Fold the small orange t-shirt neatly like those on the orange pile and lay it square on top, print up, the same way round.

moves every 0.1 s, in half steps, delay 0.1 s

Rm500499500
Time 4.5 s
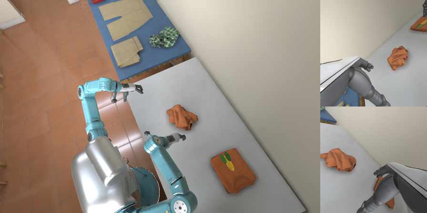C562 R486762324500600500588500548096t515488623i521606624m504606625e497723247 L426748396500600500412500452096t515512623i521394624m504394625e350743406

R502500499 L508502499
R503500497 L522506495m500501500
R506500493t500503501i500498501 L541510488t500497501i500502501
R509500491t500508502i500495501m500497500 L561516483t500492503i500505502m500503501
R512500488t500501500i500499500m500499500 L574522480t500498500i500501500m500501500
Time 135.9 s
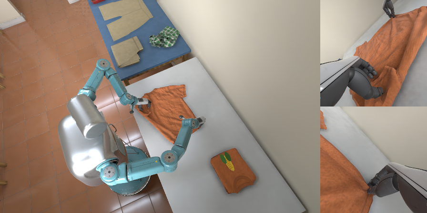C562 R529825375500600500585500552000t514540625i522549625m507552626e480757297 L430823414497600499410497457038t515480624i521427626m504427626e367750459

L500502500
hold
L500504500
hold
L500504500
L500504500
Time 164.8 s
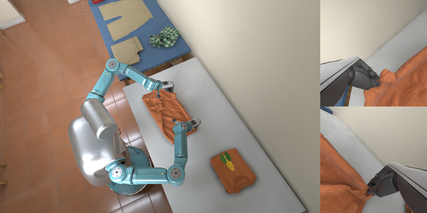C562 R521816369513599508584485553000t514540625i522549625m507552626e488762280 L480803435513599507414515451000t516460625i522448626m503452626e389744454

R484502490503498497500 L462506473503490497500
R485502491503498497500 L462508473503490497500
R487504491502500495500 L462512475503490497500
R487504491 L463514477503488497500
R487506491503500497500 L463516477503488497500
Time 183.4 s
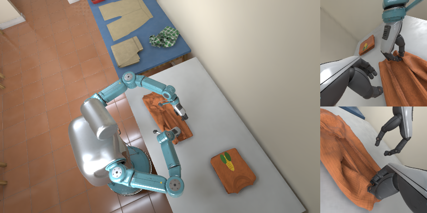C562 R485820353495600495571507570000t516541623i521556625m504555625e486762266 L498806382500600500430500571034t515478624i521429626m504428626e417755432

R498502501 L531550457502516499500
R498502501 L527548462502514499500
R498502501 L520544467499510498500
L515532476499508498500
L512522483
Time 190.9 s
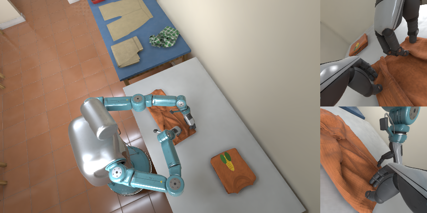C562 R486820354495600495571507570023t515528624i521566626m504566626e486762268 L512825374500600500441500581021t516472624i521436625m504437625e430769395

hold
hold
Rt500496500i500504500m500504500 Le499498492
Rt500494500i500506500m500505500 Lt499499500
Ri500505500
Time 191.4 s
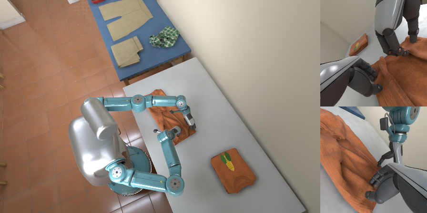C562 R486820354495600495571507570027t515526624i521568626m504568626e486762268 L512825374500600500441500581020t516472624i521436625m504437625e430769394

Li500501500
hold
Lm500501500
hold
Lt499499500
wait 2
R503502501
R503504501 Li500501500
R503506501502500499500 Lt499499500
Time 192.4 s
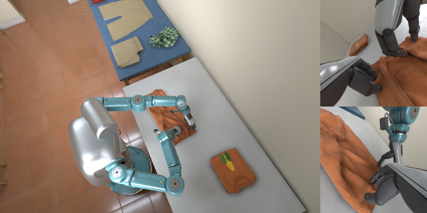C562 R486820354495600495571507570034t515522624i521572626m504571626e486762268 L512825374500600500441500580019t516471625i521436625m504438625e430769394

R503508501
R503510503501500497500 Lm500501500
R503512503501500497500 Lt499498500
R503510503501500497500 Li500501500
R505508502502500499500
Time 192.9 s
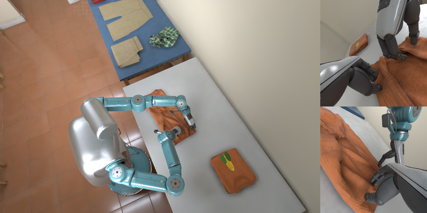C562 R487823355496600496571505570034t515522624i521572626m504571626e486763268 L512825374500600500441500580018t516471625i521437626m504439625e430769394

R503506503502500499500 Li500502500m500501500
R503506501
hold
Lt499498500m500501500
Li500502500
hold
Lt499497499m500501500
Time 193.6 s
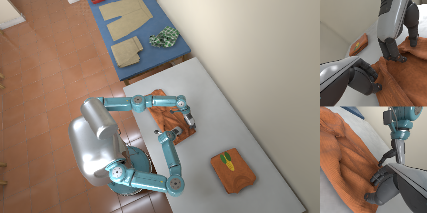C562 R487824355497600497571504570034t515522624i521572626m504571626e486765268 L512825374500600500441500580016t516470625i521438626m504440625e430769394

Li500502499
Rt500502500i500497500m500498500 Lt499497499m500501500
Rt500507499i500495499m500497499
Rt501513497i500491498m500495498
R500500500t501516496i500490497m500494498
Rt500498501i500500501m500499501
Rt499495502i500503501m500501501
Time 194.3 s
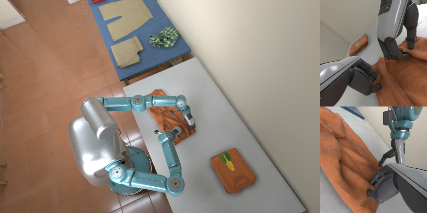C562 R487824355497600497571504570013t516536621i521562623m504565624e486764268 L512825374500600500441500580013t515468624i521440625m504441625e430769394

Rt500500501i500499500m500499500
Rt500497501i500502500m500501500
Rt500499501i500500501m500498501
R499500498t500502500i500500501m500499500
Rt500500501i500500501m500499500
Ri500499500m500499500
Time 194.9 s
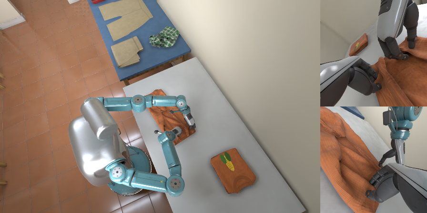C562 R487824355497600497571504570018t515531624i521564625m504565625e486764268 L512825374500600500441500580013t515468624i521440625m504441625e430769394

Rt500501500i500497500m500498500
Rt500503499i500497499m500499500
Rt501511497i500493498m500497499
Rt500504500i500495500m500496500
Ri500497501
Rt499500502i500498501m500496501
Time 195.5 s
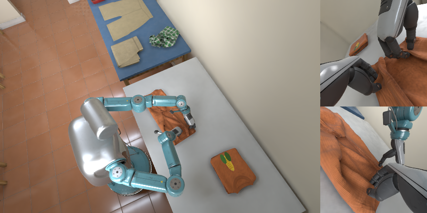C562 R487824355497600497572504570008t516537623i521558624m504562625e486764267 L512825374500600500441500580013t515468624i521440625m504441625e430769394

Rt499502500i500495500m500495500
Rt500504500i500494500m500495500
Rt500506500i500494500m500494500
Ri500494499m500495500
Rt500506500i500493498m500495500
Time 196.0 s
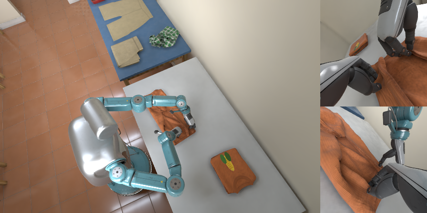C562 R487824355497600497572504570000t515539625i521553626m504555626e486764267 L512825374500600500441500580013t515468624i521440625m504441625e430769394

Rt500508499m500494499
Rt500507498i499495499m500498499
Rt502522491i498485494m500493496
Rt504536482i496476488m501489493
Rt506543476i496473485m501486492
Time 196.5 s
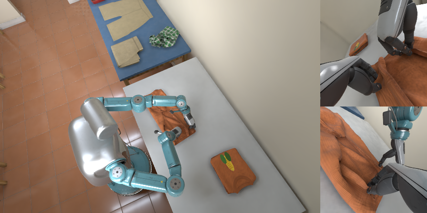C562 R487824355497600497571504570000t515539626i522551626m504551626e486764268 L512825374500600500441500580013t515468624i521440625m504441625e430769394

Rt505542477
hold
R497500499
hold
hold
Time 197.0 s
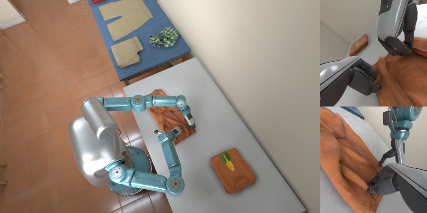C562 R487824355497600497571504570000t515541625i522551626m506550625e486764267 L512825374500600500441500580013t515468624i521440625m504441625e430769394

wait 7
R502500499502502499500
R503498497502504499500
R503494492501506497500
R502492490501508497500
R504494489501510497500
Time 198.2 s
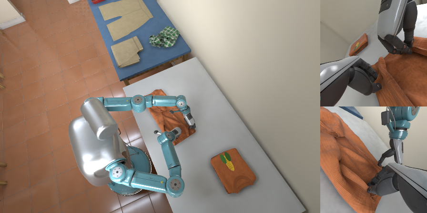C562 R487823354498600498573503568000t515541625i522551626m506550625e486764267 L512825374500600500441500580013t515468624i521440625m504442625e430769394

R503496488502512499500
R505498487502514499500
R504500485501514497500
R503500488499512498500
R503500488499510498500
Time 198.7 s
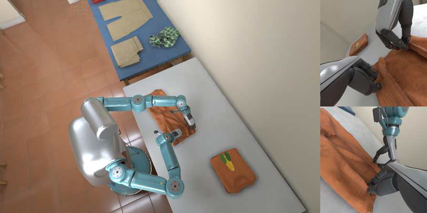C562 R488822351500600500581500559000t515541625i522551626m506550625e486765265 L512825374500600500441500580013t515468624i521440625m504442625e430769394

R503500492500508500500
R502502495500506500500
R501502497500504500500
hold
hold
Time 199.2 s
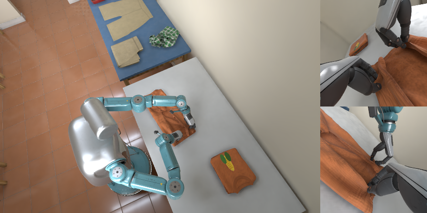C562 R489822349500600500584500554000t515541625i522551626m506550625e486765264 L512825374500600500441500580013t515468624i521440625m504442625e430769394

hold
R503502501t505539479i496474486m499488493
R505504502t503527488i497483492m499493496 Lt500499500i500499500m500498500
R506504504t500505497i499502499m498503499 Lt500504500i500494500m500493500
R508502503t499500499m498502500 Lt500502500i500497500m500495500
R509502505t499493499i497508499m499509500 Lt500508500i500492500m500491500
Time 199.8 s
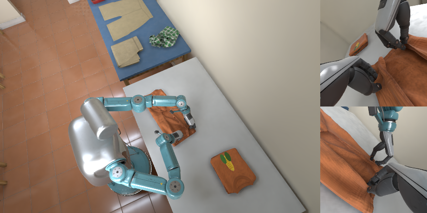C562 R490823349500600500584500554000t515541625i523553626m505552625e486765264 L512825374500600500441500580017t515469624i521437625m504438625e430769394

R511500504t500496500i498503500m499505501 Lt500505500i499495501m500497500e496502511
R511500506t500492499i499508499m499508500 L500500500t499510500i499490501m500493500
R512498508t500497500i500503500m500503500 L500498500t500506500i500494501m500498500
R512496508t500493500i501507500m500507500 L500496500t500511500i500489500m500494500
R512494508t500489501i501511501m500510500 L500492500t500509500i500491500
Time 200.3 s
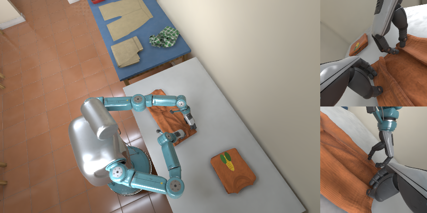C562 R493823351500600500584500554012t515533624i521561625m504561625e486765265 L512825374500600500441500581033t515478624i521429626m504430625e430769395

R511492506t500490500 L499486503t500506500i500493499
R511490506m500506500 L499482503t500499500i500501500
R509486505 L498480505t500496500i500501500m500501500
R506484504 L495482504t501488499i500506500m500503499
R503488501 L497490503t500498500i500502500m500499500
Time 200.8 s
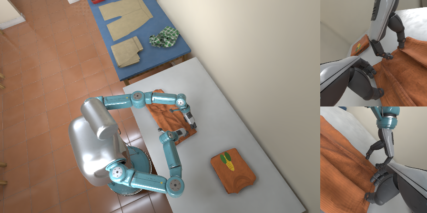C562 R495820352500600500584500554033t515523624i521571626m504571625e486764266 L512821375500600500441500580042t515482624i521423625m504427625e430768400

L499498503t500497500i500503500m500500499
R500500500 Lt500503500m500498500
Lt500502500
R500500500t500499500 L498498501
R497490499500502500500 L497488503
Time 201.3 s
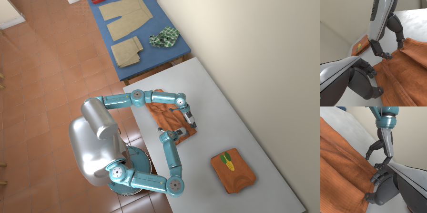C562 R496819352500600500584500554033t515523624i521571626m504571625e486763266 L511820375500600500441500581038t515479624i521426625m504426625e429767403

R493478499500506500500t500498500i500501500m500501500 L495474509
R487462501500508500500 L490458518
R483450501500512500500t501498500i500502500m500502500 L484448523
R477446504500516500500m500502500e503466521 L478442530
R470448507500520500500 L472442535
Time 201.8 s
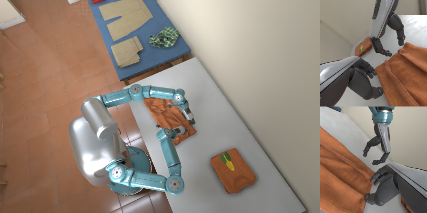C562 R493810352500600500588500547037t515521624i521573626m504572625e487760268 L509810379500600500441500581039t515480624i521426625m504426625e428763411

R466456513500522500500 L467454539
R463466515500524500500 L464466543
R458472519501524502500 L463472545
R452472526501526502500 L460472547499498503500e463482559
R447476533501528502500e492460578 L454476549500496504500e460482558
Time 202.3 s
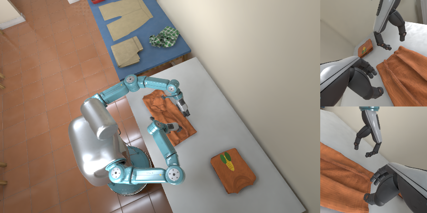C562 R483800356500600501596500527038t515520624i521573626m504574625e487753279 L500799390500600500440500580039t515480624i521426625m504426625e420758427

R442478537503530503500e483438583 L451478553500496504500e455486556
R438480542503530503500e472432588 L446480555498496505500e452490555
R433482546503532503500e463434592 L444484556498494505500e450492554
R429486552505534502500e447430596 L441486560499494507500e444494552
R426488555506534504500e436430597 L440488560499494507500e447494548
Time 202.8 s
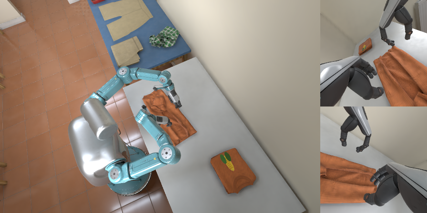C562 R466794367499600504600502499038t515520624i521573626m504574625e482738302 L486794405496600499437498577039t515480624i521426625m504426625e408754443

R430492554506532504500e443464587 L440492556499494507500e449496543
R436494549506530504500e456500577 L448496550499494507500e452500535
R451498538503522503500 L461498540e459498525
R464500527503516501500 L470498527500498504500e474502516
R481500515 L484500514e488502508
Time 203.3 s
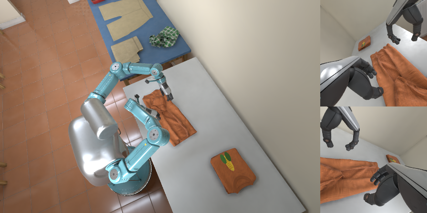C562 R450793380498600509596504474038t515520624i521573626m504574625e469731324 L472792418491600498433496575039t515480624i521426625m504426625e395753453

Le496500502
L502500499500500500500
hold
L500500500 B500500499
B500502491
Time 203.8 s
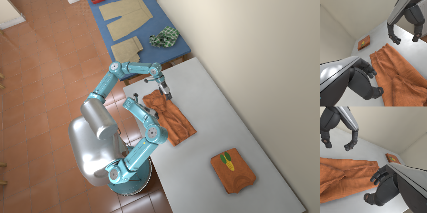C562 R448793381498600510596504472038t515520624i521573626m504574625e466731327 L471793419490600498433495574039t515480624i521426625m504426625e393754454

L500500500 B501504475
B503507458
B503509446
B503510438
B504510436
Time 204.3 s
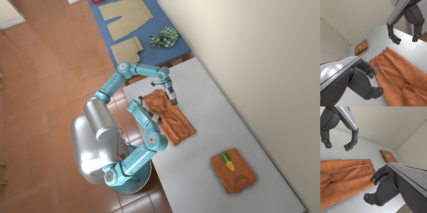C562 R455793372500600510591504459038t515520624i521573626m504574625e466731317 L483793406490599499444495583039t515480624i521426625m504426625e408754452

B504510441
B503508450
B502506463
B501503480
hold
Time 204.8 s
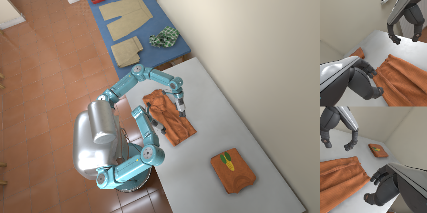C562 R462793357501600510581505442038t515520624i521573626m504574625e462731300 L496793385490599502461495592039t515480624i521426625m504426625e433754445

hold
hold
hold
hold
R505506498500502500500 L506506495
R512512492 L512512488
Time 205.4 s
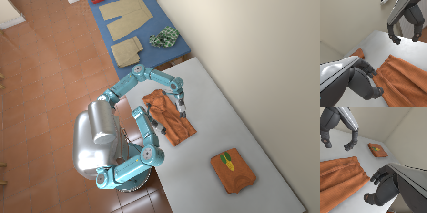C562 R462793357501600510581504442038t515520624i521573626m504574625e461731300 L496793385490599501461495592039t515480624i521426625m504426625e434754444

R523520487500504500500 L521520478
R529526482500506500500t500499501i500501500m500501500 L526526471500502500500
R537532479502510499500e507502481 L534534465
R542536477502510499500t500499500e502492481 L539536460500502500500t500501500i500499500
R542536477502510499500 L538538458
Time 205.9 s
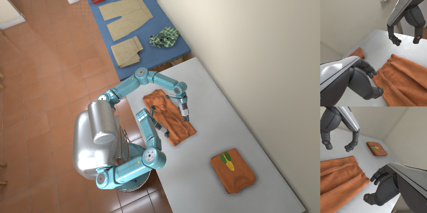C562 R469799353502599510578505438040t515520625i521574626m504574625e463733296 L502798379490599501462495592039t515480624i521426625m504426625e439756437

R541538475502510499500 L538538458501500502500m500499500
R541538475500510500500 L541540459499500503500
R542536477500510500500 L539538460498502501500
R537534479502508499500 L534534463
R533530481502508499500t500499500i500501500m500501500 L532528468t500501500
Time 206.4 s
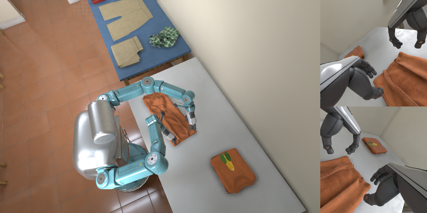C562 R480809347503599510572505431040t515519624i521574626m504574625e466737291 L512809368488599501463495593040t515481624i521425625m504425625e448762421

R524522485 L524522476
R517514490500504500500 L517516484500502500500
R509508496 L509508491
L503502497
hold
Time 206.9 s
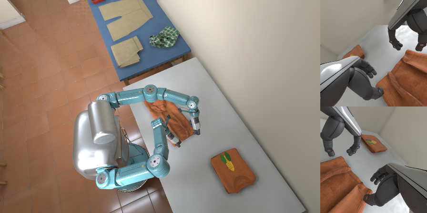C562 R486814343504599511569506428042t515518624i522575626m504575625e468740289 L518814362488599501464495593041t515481624i521425625m504425625e451765409

hold
hold
R500504500499500498500 L500506500499498498500
R500510500t500501500i500498500m500499500 L500512500m500499500
R500520500497502499500i500499500 L499518498498498496500t500496500i500503500m500501500
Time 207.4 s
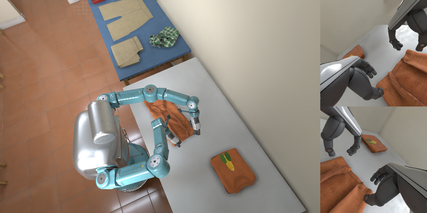C562 R486814343504599511569505428042t515518624i522575626m504575625e468740289 L518814362488599501464495593041t515481624i521425625m504425625e451765409

R503524501495502498500i500499500 L501522497497498497500t500499500i500501500
R503526501494502496500t500501500m500499500 L501526497497498497500t500495500i500504500
R501526502i500499500 L502526499497498497500t500500501i501500500m500501500
R500522500497502499500t500504499i500496499m500498499 L501522497497498497500t500498500i500502500
R502514499497502499500t500501500i500499500m500499500 L501514497t500502500i500499500
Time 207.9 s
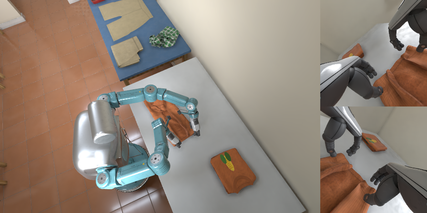C562 R486820344506600507568501427039t515520624i521574626m504574625e468744293 L518820362491600498462498593036t515478624i521428625m504426625e450769412

L500508500499500498500t500501500i500499500
R500502500
hold
hold
hold
R500504500 L500504500
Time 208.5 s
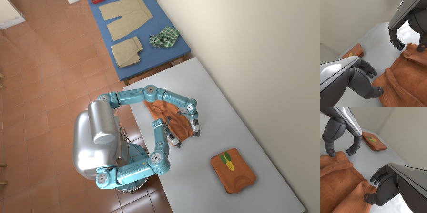C562 R486822343507600506567500426037t515521624i522573626m504573625e468745294 L518822361492600497462500592037t515479624i521427625m504427625e450770412

R500508500 L500508500e501496502
R502510499 L500510500e501498502
R502508499 L500508500e500502500
R500508500 L500508500
R500508500 L500508500
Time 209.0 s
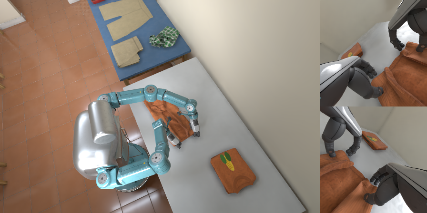C562 R487824343506600506567500426037t515521624i522573626m504573625e468746294 L518824361492600497462500592037t515479624i521427625m504427625e450770413

R500510500 L500510500
R501508502 L500508500
R500500500 L500500500
hold
hold
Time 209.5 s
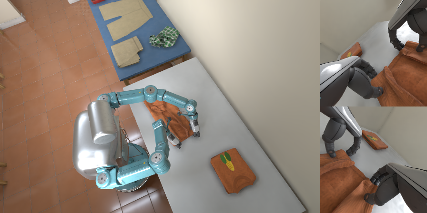C562 R487825344507600506567500426037t515521624i522573626m504573625e468747294 L518825361492600497462500592037t515479624i521427625m504427625e450771412

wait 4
L500502500t500501500
R501504502 L500504500
hold
Ri500498500m500498500 L500504500t500499500i500502500m500501500
R498504501t500502500i500497499m500499500 L499504503t500498500m500500501
R497504503t501512498i499490498m500496499 L497504503t501490499i500507499m500502500
R495504504t502525493i499483495m500492497 L498506505t500497500i500503500m500503500
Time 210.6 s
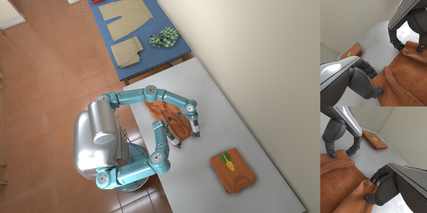C562 R487825344506600506567500426035t515521624i521571625m504572625e468747294 L518825361492600497462500592036t515479624i521428625m504427625e450771412

R497504503t504536486i499477492m501487495 L498504505t501495499i500504499
R497504503t503530487i499481493m501488496 L498504505t502481495i499512497m500507498
R498502505t502519491m500491498 L498504505t503469488i499521493m500511496
R496502506t503519491i499484494m500493499 L498504505t503468486i499521492m500512496
R495504504t503520491i500482493m500493499 L498502505t502478490i500515494m500510497
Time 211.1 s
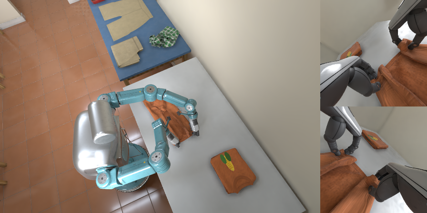C562 R486826345507600506567500426001t516543619i520558622m505560622e468748296 L517826363492600497462500592006t517459620i520443622m504435623e449771414

R495504504t503521490i501481492m500493498 L498502505i500516494
R495504504t504522489i501479492m500492498 L496504506t503480491i499518493m500505499
R496504506t503523488i498478491m500491497 L496504506t503480490i498520492m500506499
R496504506t502524488 L497506508t503479489i498521491m500507498
R494506507i499477490m501491497 L499506507t504478488i498522490m501508498
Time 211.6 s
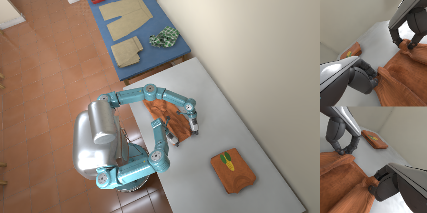C562 R485826346507600506567500426000t516543620i521558624m504557623e468748297 L517826364492600497462500592000t516455619i521442624m504442622e449772416

R494506505t504525487 L498506505t503478488i495522490m501507498
R495504504t504525487i499476489m501490496 Lm501507498
Rt504526487m500489496 Lt503477488i496523490
Rt504527486i498475488 Lm500507497
Rt504527486 Lt504476487i497524489m500508497
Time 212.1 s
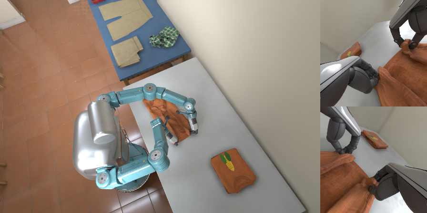C562 R484826347507600506567500426000t516543621i520558625m505556624e468748298 L516826365492600497462500592000t516454620i522443625m505445622e448772417

Ri499474488m501489495 Lt505475487i498525488
Rt503528485 L502506504
L499506503t504474486i497525488m501508496
Ri498474487m500489494 Lm501509496
hold
